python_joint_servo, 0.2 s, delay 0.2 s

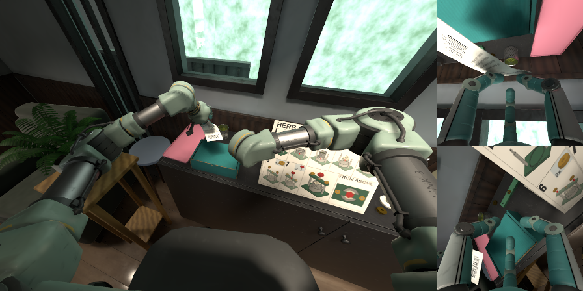R joints 94 19 -102 120 86 -122 -24, 547 -70 190, 72 -15 -68, -67 13 -73, 39, tips 0 -28 146, 24 14 146, -24 14 147. L joints 75 30 -63 92 81 -90 0, 678 117 220, 59 -24 -77, -4 95 -32, 26, tips 0 21 147, 18 -11 147, -18 -10 146. Torso joints 388. Base. Head 6 43. Camera 110 9 607, 72 8 -69, 10 -99 0
right.servo_j([1.633, 0.334, -1.782, 2.100, 1.506, -2.133, -0.421])
right.gripper.move(0.039)
right.move_thumb(0.000, -0.028, 0.146)
right.move_index(0.024, 0.014, 0.146)
right.move_middle(-0.024, 0.014, 0.147)
left.servo_j([1.308, 0.528, -1.102, 1.608, 1.419, -1.574, 0.007])
left.gripper.move(0.026)
left.move_thumb(0.000, 0.021, 0.147)
left.move_index(0.018, -0.011, 0.147)
left.move_middle(-0.018, -0.010, 0.146)
torso.move(0.388)
base.move(0.000, 0.000, 0.000)
head.move(0.104, 0.751)

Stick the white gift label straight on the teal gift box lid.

right.servo_j([1.581, 0.310, -1.797, 2.180, 1.366, -2.128, -0.448])
right.gripper.move(0.018)
right.move_thumb(0.000, -0.016, 0.146)
right.move_index(0.015, 0.008, 0.146)
right.move_middle(-0.014, 0.008, 0.147)
left.servo_j([1.272, 0.532, -1.071, 1.575, 1.459, -1.489, -0.162])
left.move_index(0.018, -0.010, 0.146)
